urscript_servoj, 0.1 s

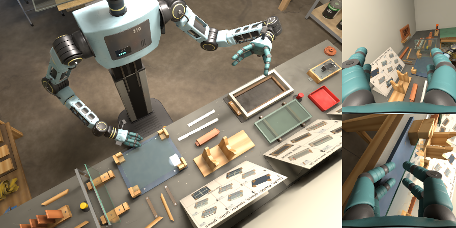R joints -26 32 -15 100 87 -28 -80, 369 -153 44, 54 65 -54, 34 41 84, 13, tips 18 -14 131, 19 15 131, -19 14 131, -19 -15 131. L joints 19 35 36 95 -70 98 -153, 467 362 495, 46 -88 -7, -87 -44 -23, 112, tips 19 66 131, 19 -66 131, -19 -66 131, -19 66 131. Torso joints 903. Base. Camera 789 -185 1210, -37 21 -90, 50 87 0
servoj([-0.4547, 0.5579, -0.2540, 1.7536, 1.5223, -0.4913, -1.3885]) # right
rq_move(226) # right
set_thumb([0.018, -0.014, 0.131]) # right
set_index([0.019, 0.015, 0.131]) # right
set_middle([-0.019, 0.014, 0.131]) # right
set_ring([-0.019, -0.015, 0.131]) # right
servoj([0.3343, 0.6069, 0.6297, 1.6544, -1.2238, 1.7072, -2.6772]) # left
rq_move(0) # left
set_thumb([0.019, 0.066, 0.131]) # left
set_index([0.019, -0.066, 0.131]) # left
set_middle([-0.019, -0.066, 0.131]) # left
set_ring([-0.019, 0.066, 0.131]) # left
set_torso([0.903])
set_base([0.000, 0.000, 0.0000])

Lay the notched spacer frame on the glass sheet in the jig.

servoj([-0.5070, 0.5598, -0.2387, 1.7792, 1.5493, -0.4828, -1.4301]) # right
set_index([0.019, 0.014, 0.131]) # right
set_ring([-0.019, -0.014, 0.131]) # right
servoj([0.3360, 0.6076, 0.6273, 1.6517, -1.2252, 1.7064, -2.6782]) # left
